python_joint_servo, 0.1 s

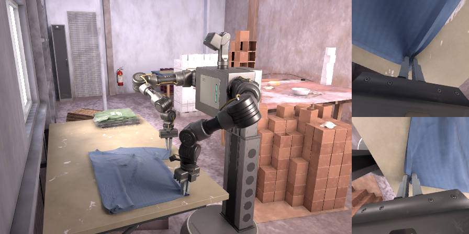R joints 90 15 -125 132 -58 -25 -62, 330 -135 815, 2 9 -100, 99 -14 1, 10. L joints 92 55 -122 110 -53 -6 -113, 452 360 815, 5 -13 -99, -96 -27 -1, 9. Torso joints 734. Base. Camera 915 1344 1467, -38 -88 -27, -92 39 0
right.servo_j([1.578, 0.266, -2.179, 2.307, -1.011, -0.434, -1.088])
right.gripper.move(0.010)
left.servo_j([1.614, 0.958, -2.132, 1.915, -0.930, -0.101, -1.970])
left.gripper.move(0.009)
torso.move(0.734)
base.move(0.000, 0.000, 0.000)

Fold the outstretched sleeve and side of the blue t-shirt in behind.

right.servo_j([1.575, 0.275, -2.178, 2.293, -1.006, -0.428, -1.109])
right.gripper.move(0.007)
left.servo_j([1.610, 0.947, -2.132, 1.891, -0.933, -0.084, -1.977])
left.gripper.move(0.006)
